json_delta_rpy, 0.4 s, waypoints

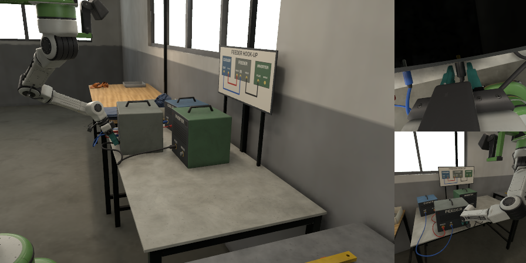R 560 345 61, 46 -3 -89, -8 -100 0, 32. Base. Camera 390 -1392 655, 34 89 -29, 94 -35 3

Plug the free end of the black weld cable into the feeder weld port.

{"arm": {"position": {"x": -10.3, "y": 0.1, "z": 17.8}, "rotation": {"roll": 0.0, "pitch": -0.1, "yaw": -0.1}}, "base": {"forward": 0.5, "left": -0.1, "turn_left": 0.0}}
